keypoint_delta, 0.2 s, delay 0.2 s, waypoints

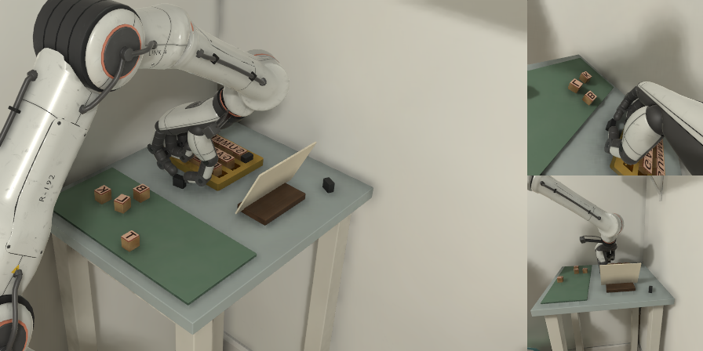R -116 755 1108, -6 100 3, -85 -6 52, 5, tips 25 47 155, 26 86 157, 9 61 99, -14 57 88, -30 56 79. Camera 769, 3 55 83, 100 -6 0

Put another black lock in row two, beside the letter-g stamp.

R499501499497499504506500498t500505498i500496498m500500496r500501496l501501497
